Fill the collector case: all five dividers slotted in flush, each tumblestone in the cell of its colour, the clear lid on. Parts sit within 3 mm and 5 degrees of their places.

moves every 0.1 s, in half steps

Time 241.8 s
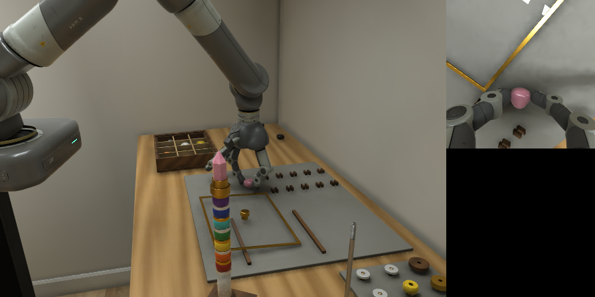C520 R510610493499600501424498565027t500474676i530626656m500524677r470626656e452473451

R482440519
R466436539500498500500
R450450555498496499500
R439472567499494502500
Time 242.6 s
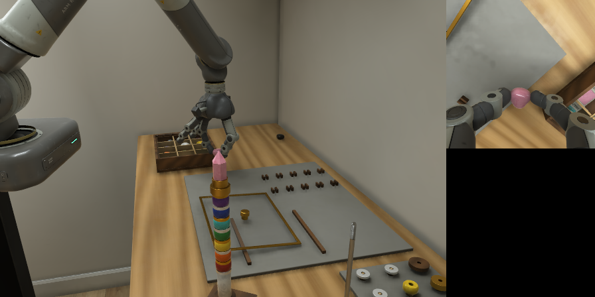C520 R486595519499600501421499561027t500474676i530626656m500524677r470626656e439461461

R434492571501494503500
R435490574501494503500
R435490574500494500500
R433492573500494500500
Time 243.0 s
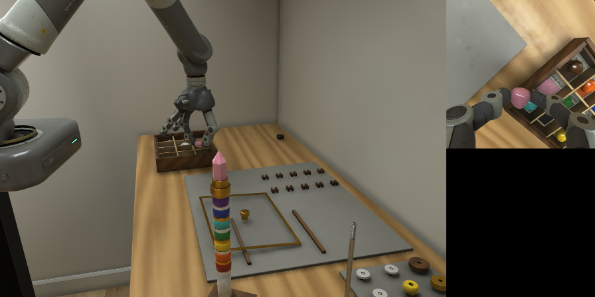C520 R474593534499600500418499557027t500474676i530626656m500524677r470626656e434460470

R435502569502496501500
R442518562502496501500
R464538541
R485550519
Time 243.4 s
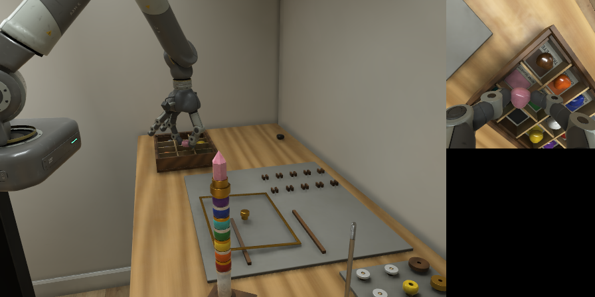C520 R461599547499600500417499555027t500474676i530626656m500524677r470626656e433462479

R498544503
R500532500
R498516499
hold
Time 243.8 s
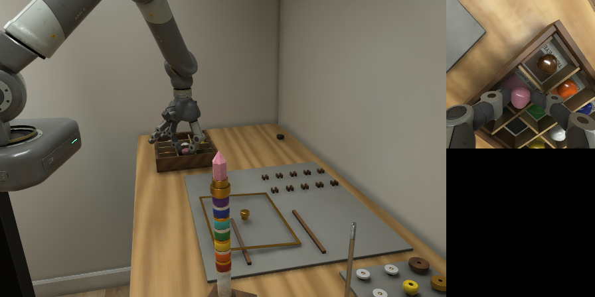C520 R461605548498600501417498555027t500474676i530626656m500524677r470626656e436466482

hold
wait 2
Rt500499500m500496499
Rt500499500m500499500
Rt500499500m500502500
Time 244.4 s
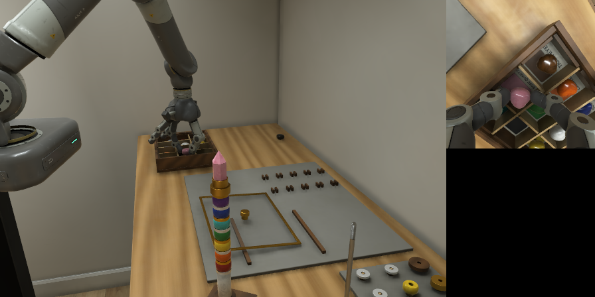C520 R461605547498600501417498555028t500473676i530626656m500524677r470626656e436466481

hold
Rm500501500
Rt500498500m500499500
Ri500499501m500500501r500499501
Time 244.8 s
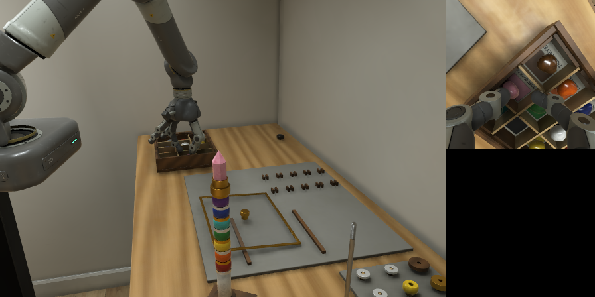C520 R461605547498600501417498555030t500472676i530626656m500526677r470626656e436466481

hold
hold
hold
hold
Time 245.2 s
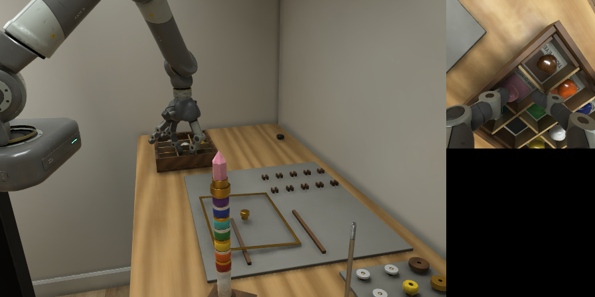C520 R461605547498600501417498555031t500472676i530625656m500526678r470625656e436466481

hold
hold
hold
R500480500
